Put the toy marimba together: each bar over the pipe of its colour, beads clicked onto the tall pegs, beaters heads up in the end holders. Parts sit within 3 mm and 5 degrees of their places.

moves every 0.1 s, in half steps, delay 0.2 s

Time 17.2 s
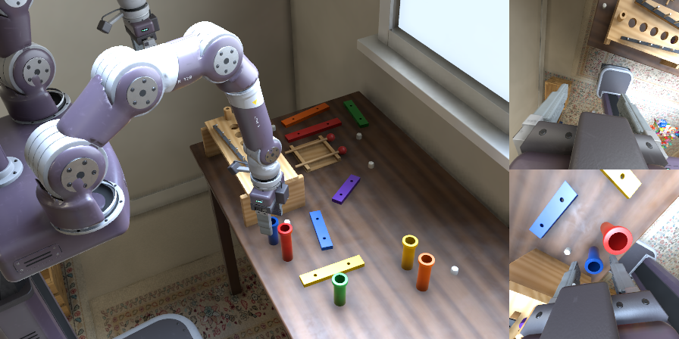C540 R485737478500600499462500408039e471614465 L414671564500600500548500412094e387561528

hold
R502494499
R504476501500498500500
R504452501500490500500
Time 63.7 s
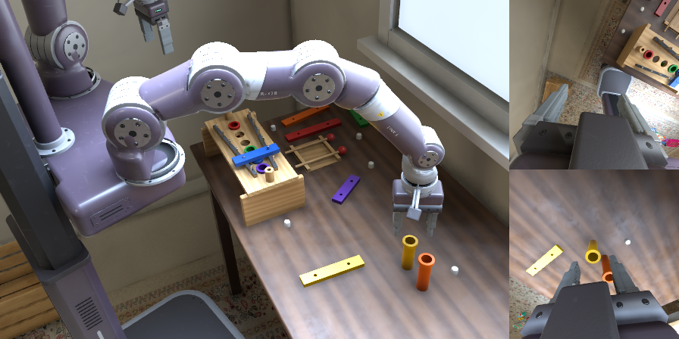C540 R561727453500600500599500487056e512621450 L417671589500600500559500419094e393562550

R497532503
R497524501
R498514499
hold
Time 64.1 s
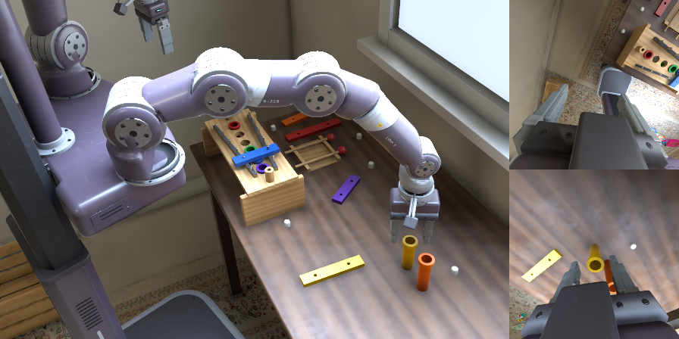C540 R560733454500600500599500487056e512626451 L417671589500600500559500419094e393562550

R500502500
hold
hold
hold
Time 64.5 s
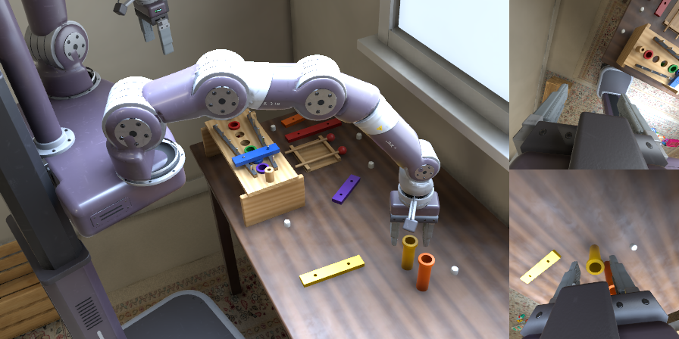C540 R561734454500600500599500487056e512627451 L417671589500600500559500419094e393562550

R498500499500500500460
R498500499500500500460
R498500499500500500460
R497500501500500500490
R496490500500500500490
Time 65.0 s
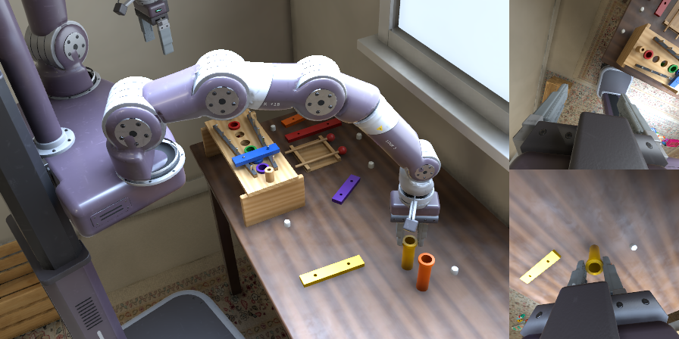C540 R561734453500600500599500487033e512627451 L417671589500600500559500419094e393562550

R495472502500500500490
R483454514
R464444533
R447442549
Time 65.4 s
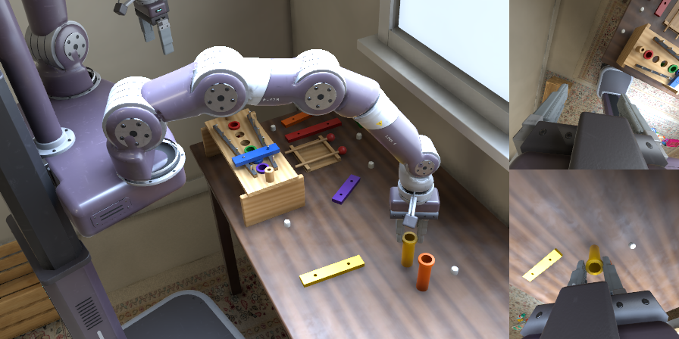C540 R559729455500600500599500487033e511621452 L417671589500600500559500419094e393562550

R435442561
R428446567
R425450570
R424456572
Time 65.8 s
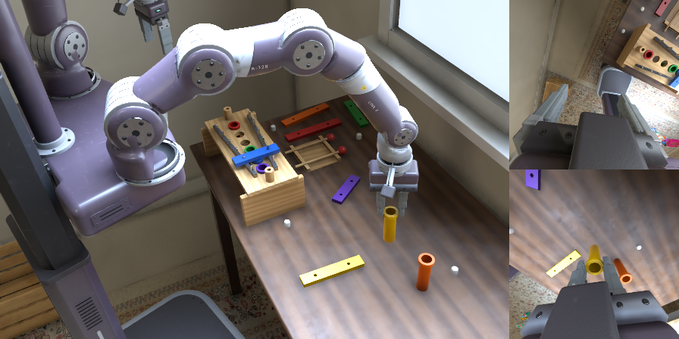C540 R548716466501600500599499486033e505604459 L417671590500600500559500419094e393562550

R424460572
R424460572
R423462574
R421464573
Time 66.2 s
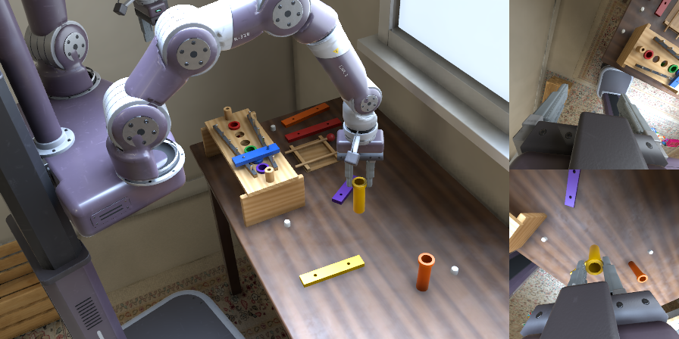C540 R532707481500600499599499486033e496592469 L417671590500600500559500419094e393562550

R421466573
R421468573
R420470575
R420472577
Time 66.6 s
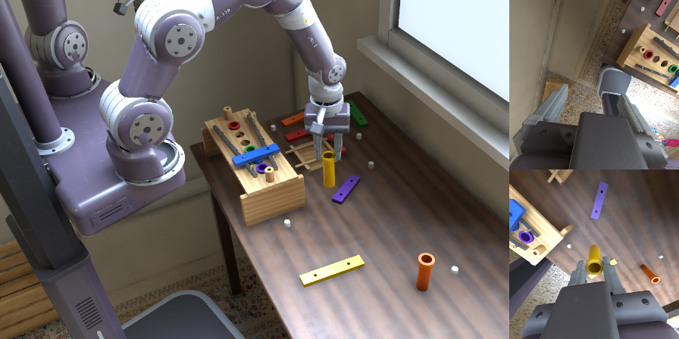C540 R517700497501600499599499486033e485583478 L417671590500600500559500419094e393562550

R420472577
R418474576
R418478576
R418482576
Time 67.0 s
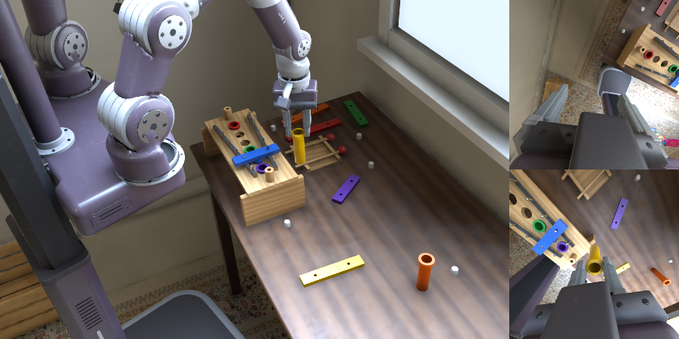C540 R501693513501600499599499486033e473578486 L417671590500600500559500419094e393562550

R420484577
R420490577
R419498578
R424510572
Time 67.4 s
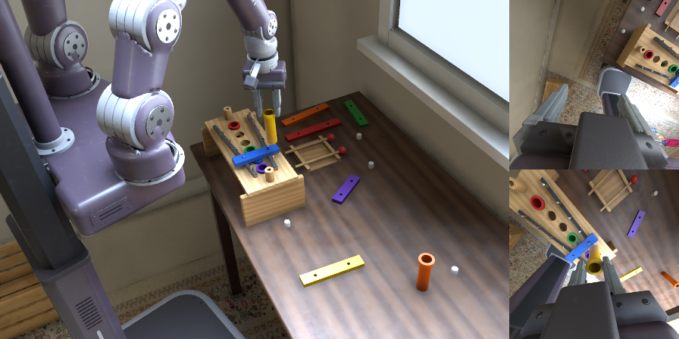C540 R485690529501600499599499486033e462577493 L417671590500600500559500419094e393562550

R434522563504500502500
R451532544
R472536525
R487532510
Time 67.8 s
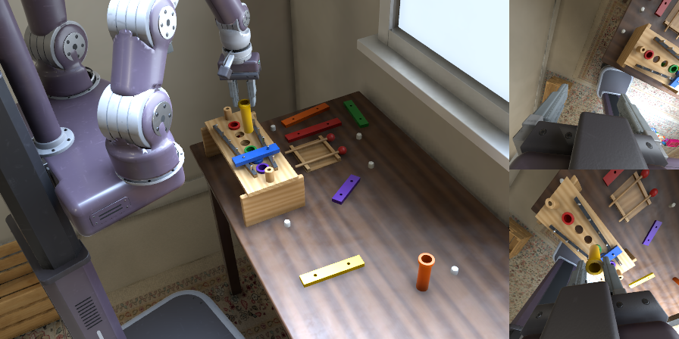C540 R471693542500600499599500486033e455582502 L416671590500600500559500419094e393562550

R497524503
R498518499
R499512497
R499510497
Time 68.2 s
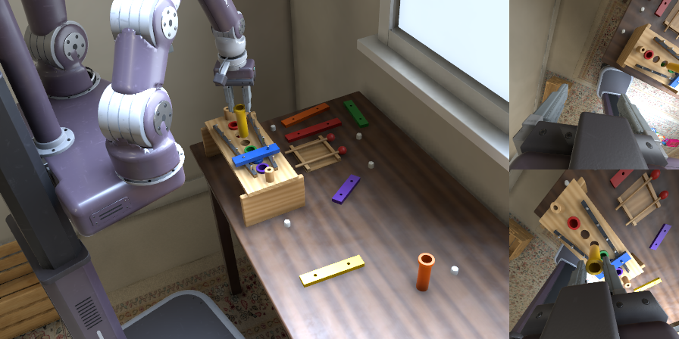C540 R470699543500600500599500486033e455585504 L417671590500600500559500419094e393562550

hold
hold
hold
hold
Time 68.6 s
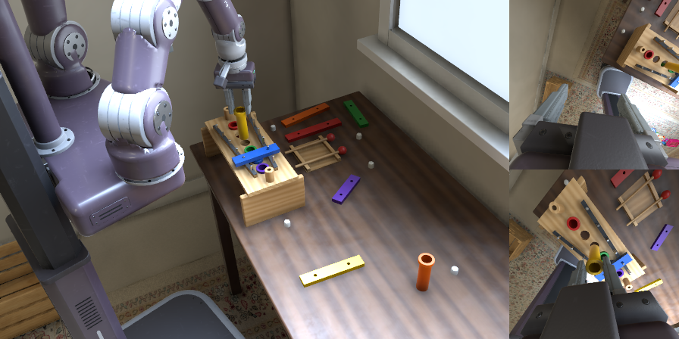C540 R470700543500600500599500486033e455586505 L416671590500600500559500419094e393562550

hold
R502502496
R502502494
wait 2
R499502497
R499504497
R499512497
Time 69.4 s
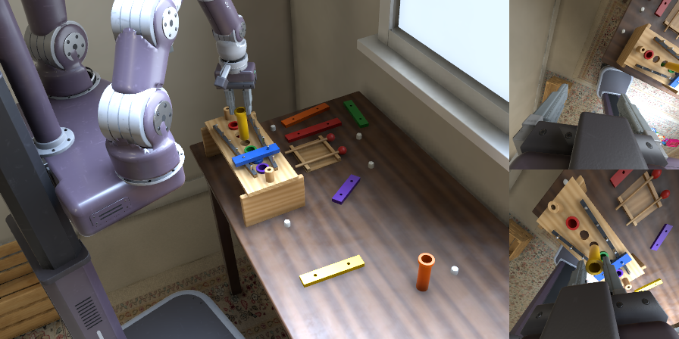C540 R470700543500600500599500486033e456586505 L416671590500600500559500419094e393562550

R499520497
R501520498
R500516500
R501514498
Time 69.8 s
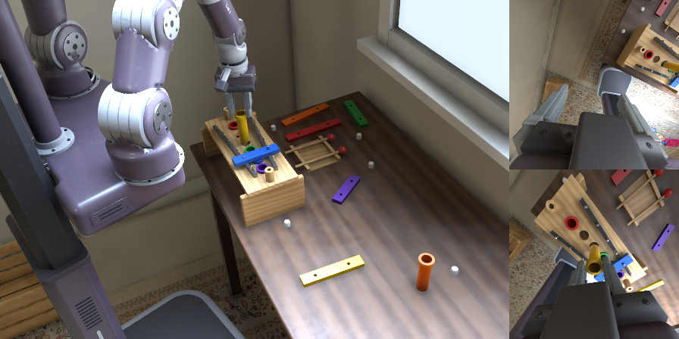C540 R470703543500600500599500486033e456588506 L416671590500600500559500419094e393562550

R499514497
R499522497
R499532497
R501546498
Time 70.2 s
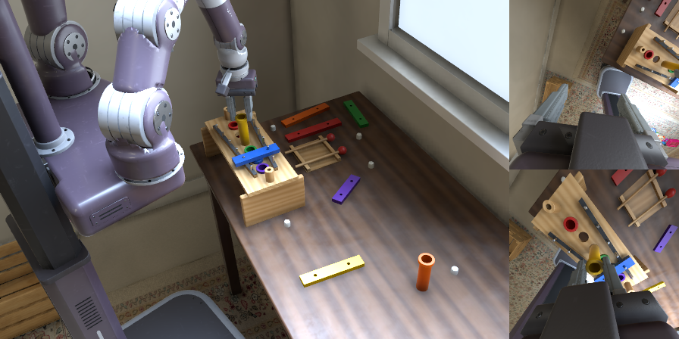C540 R470706543500600500599500486033e456591507 L416671590500600500559500419094e393562550

R501556498
R500562496
R499560497
R499546497
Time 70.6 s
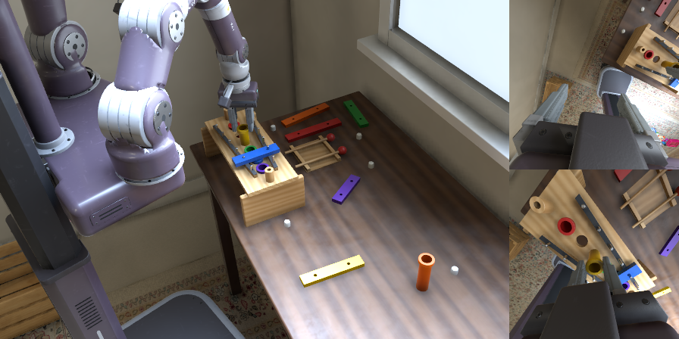C540 R470717543500600500599500486033e458599511 L417671590500600500559500419094e393562550

R499530497
R501516498
R501510498
hold
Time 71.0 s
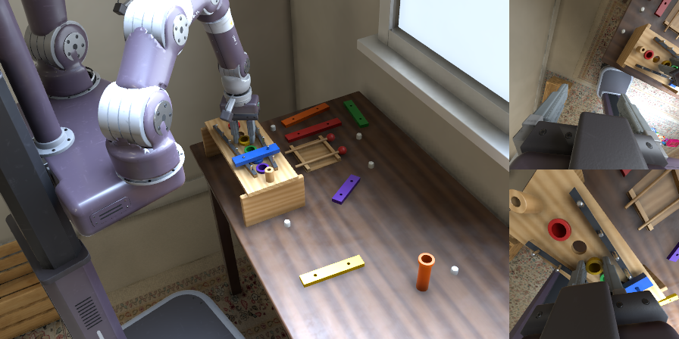C540 R470724543500600500599500486033e459605513 L416671590500600500559500419094e393562550

hold
hold
R499502497500500500510
R499502497500500500507
hold
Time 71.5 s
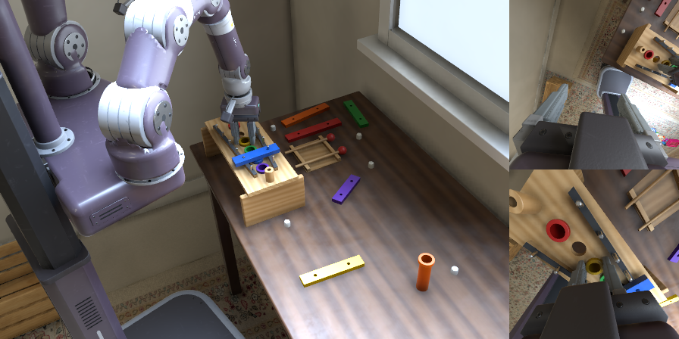C540 R470725543500600500599500486035e459606513 L416671590500600500559500419094e393562550

hold
R499494497
R499482497
R502466496
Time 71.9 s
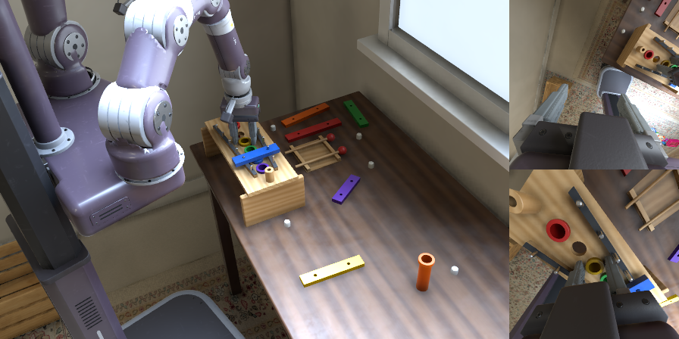C540 R470725543500600500599500486040e459605513 L416671590500600500559500419094e393562550

R501450498
R511450485
R531464463
R553482442
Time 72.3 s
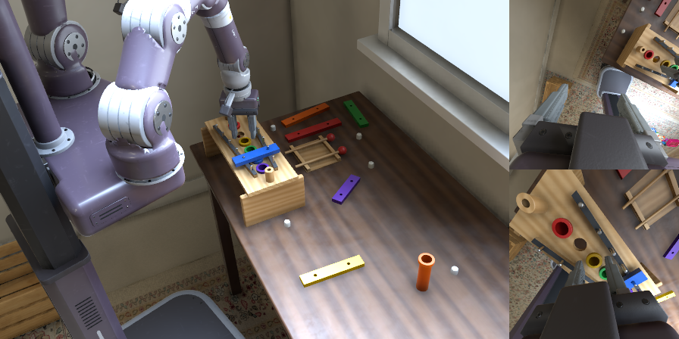C540 R470716543500600500599500486040e458597510 L416671590500600500559500419094e393562550

R566494426
R571500419
R575502417
R575504417
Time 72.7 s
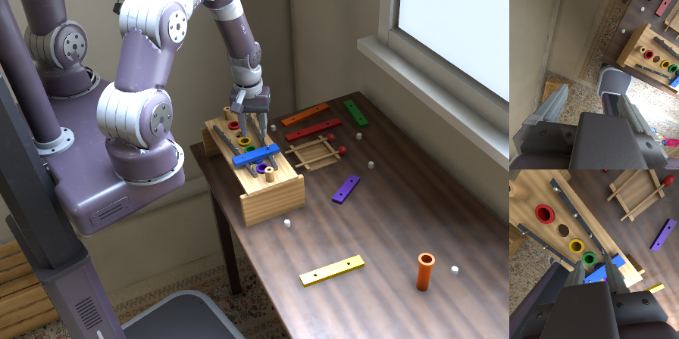C540 R481713531500600501599501486040e467593502 L417671590500600500559500419094e393562550

R575506417
R576506417
R577506416
R575508417
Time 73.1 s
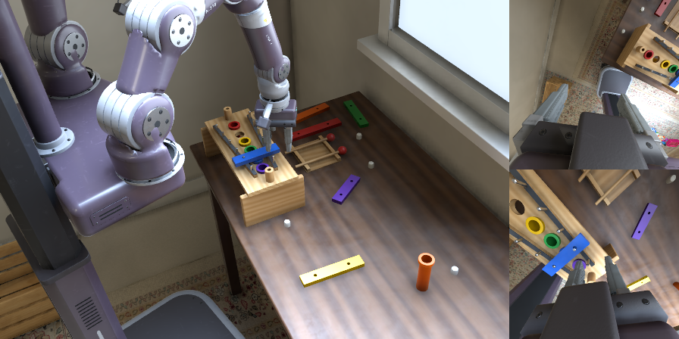C540 R497713514499600501599501486040e479592492 L416671590500600500559500419094e393562550

R575508417
R575508417
R575508417
R575510417
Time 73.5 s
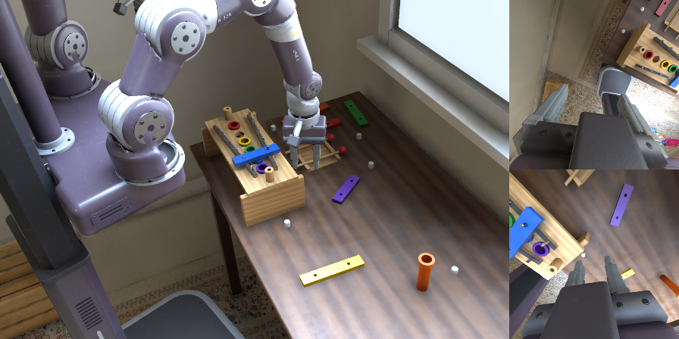C540 R512714497499600501599501486040e490593480 L417671590500600500559500419094e393562550

R576510417
R575510417497500497500
R574510418
R574510418
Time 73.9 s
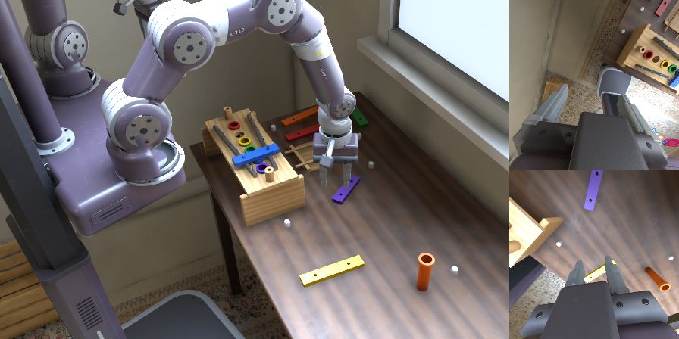C540 R528716480499600501599501486040e498597467 L417671590500600500559500419094e393562550

R576510417
R576512417
R574512418
R575512417
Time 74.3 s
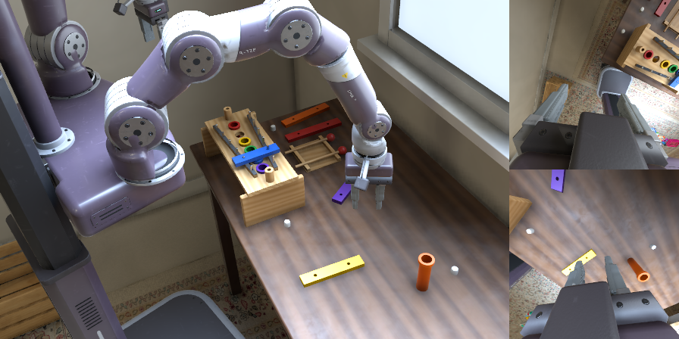C540 R543717463500600501599501486040e505604456 L417671590500600500559500419094e393562550

R574514418
R569514425
R556514439
R541512454
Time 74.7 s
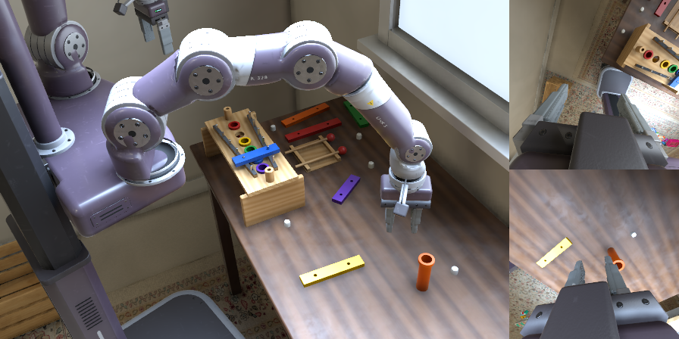C540 R558720446499600501599501486040e510614445 L417671589500600500559500419094e393562550

R525510472
R513508484
R505504493
R501502498
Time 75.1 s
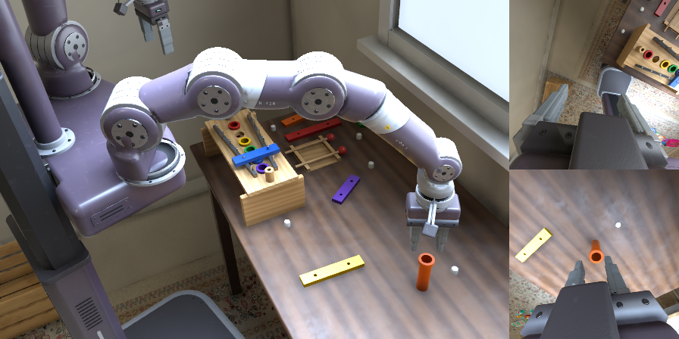C540 R566722438500600500599500486040e512622441 L417671589500600500559500419094e393562550

hold
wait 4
R497500503
hold
hold
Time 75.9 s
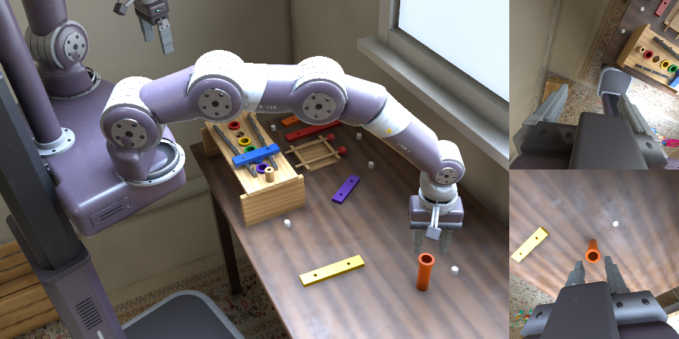C540 R566722437500600500599500486040e512622441 L417671589500600500559500419094e393562550

hold
R497512501500500500517
R497526503
R496536505
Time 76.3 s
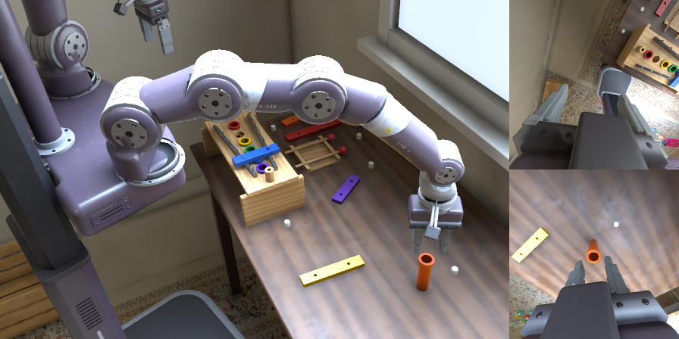C540 R566723438500600500599500486041e512622441 L417671589500600500559500419094e393562550

R497538503
R497532501
R497522501
R497512501
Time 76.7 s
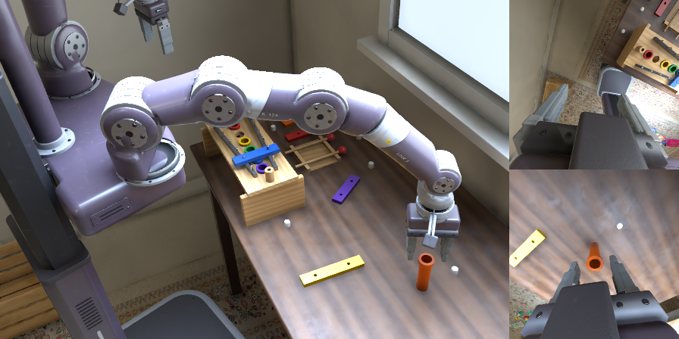C540 R566730438500600500599500486057e512629442 L417671589500600500559500419094e393562550

R498506499
R498502499
hold
hold
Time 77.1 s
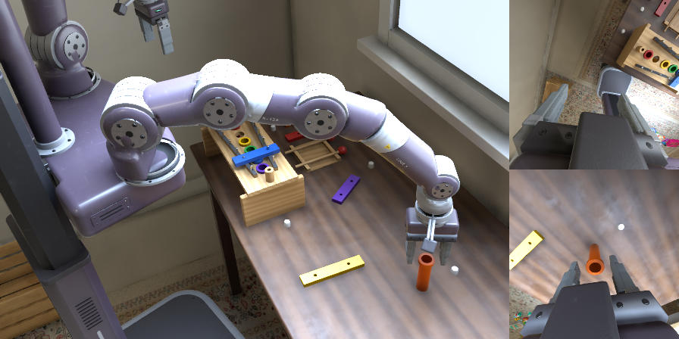C540 R566732438500600500599500486057e512630442 L417671589500600500559500419094e393562550

R498500499500500500460
R498500499500500500460
R497500501500500500461
hold
R499498502
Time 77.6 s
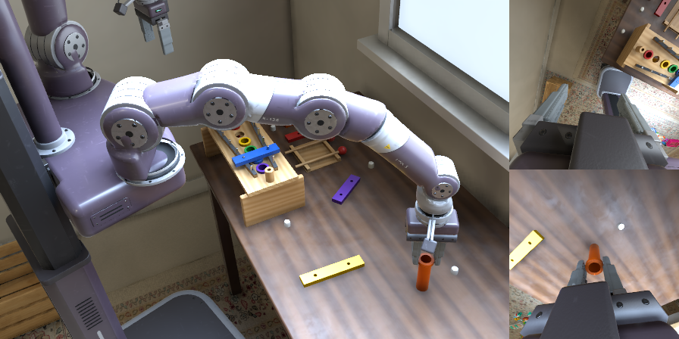C540 R565732438500600500599500486033e512630442 L417671589500600500559500419094e393562550

R497482503
R491462507
R474450526
R456444547
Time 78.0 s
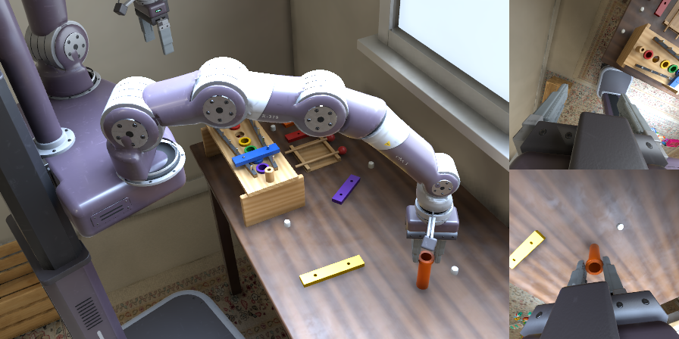C540 R565728439500600500599500486033e512626442 L417671589500600500559500419094e393562550

R441446562
R433448571
R428454576
R430458577
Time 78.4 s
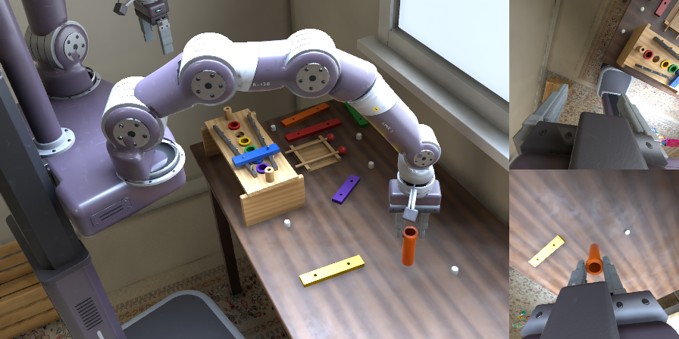C540 R555717451501600500599499486033e508608449 L417671589500600500559500419094e393562550

R428462578
R428464578
R425464579
R427466580
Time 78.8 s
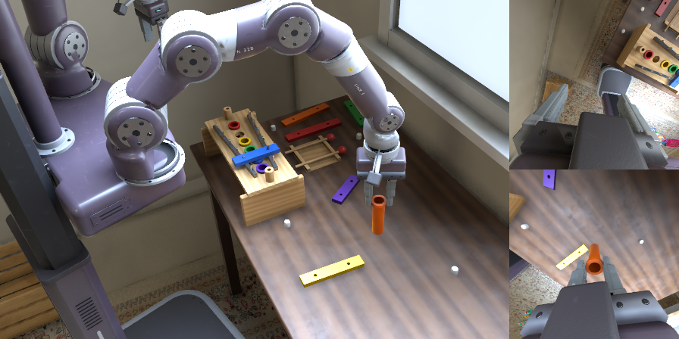C540 R541708467501600500599499486033e500595459 L417671589500600500559500419094e393562550

R427468580
R425470579
R424470581
R426472582
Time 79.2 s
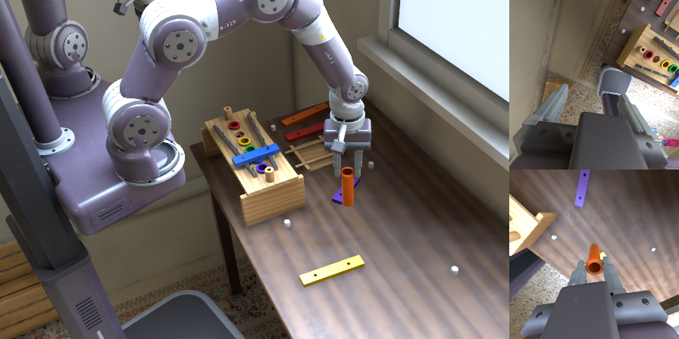C540 R526701484501600499599499486033e490586469 L417671590500600500559500419094e393562550

R427474580
R427476580
R426476582
R424478581
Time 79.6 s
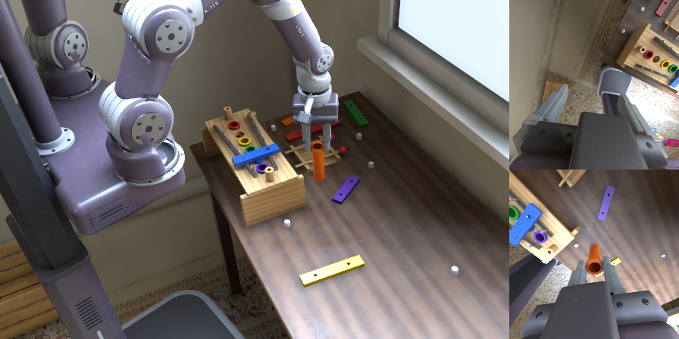C540 R511695500501600499599499486033e480580479 L417671590500600500559500419094e393562550

R424480581
R424480581
R426482582
R426486582
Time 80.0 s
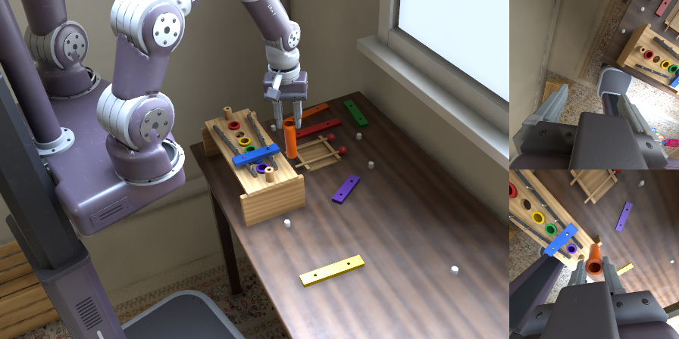C540 R496691517501600499599499486033e469577487 L417671590500600500559500419094e393562550

R425488583
R424492583
R424498583
R426506582
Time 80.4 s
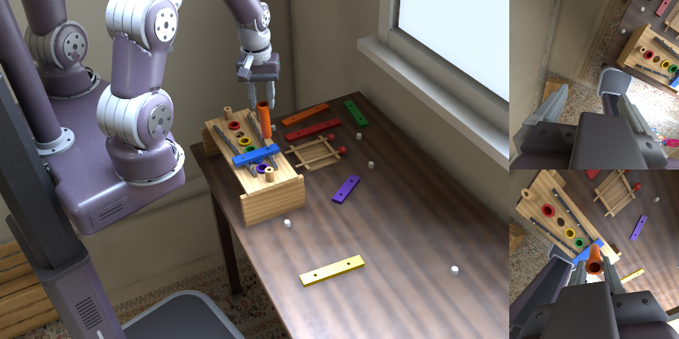C540 R481688535501600499599499486033e459578495 L417671590500600500559500419094e393562550

R435518572
R446528560504500502500
R465534537
R481534518
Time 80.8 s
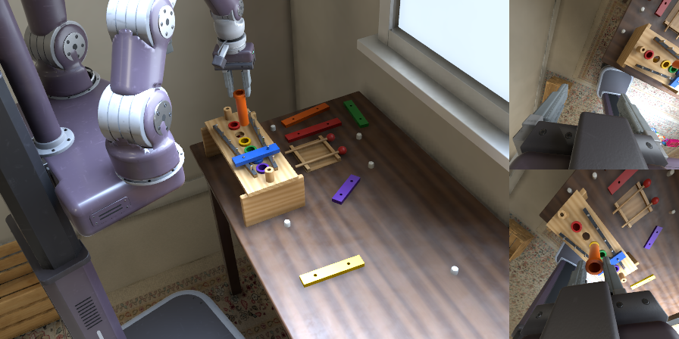C540 R468691550501600499599499486033e452584504 L416671590500600500559500419094e393562550

R493528506
R497520501
R499514497
R499512497
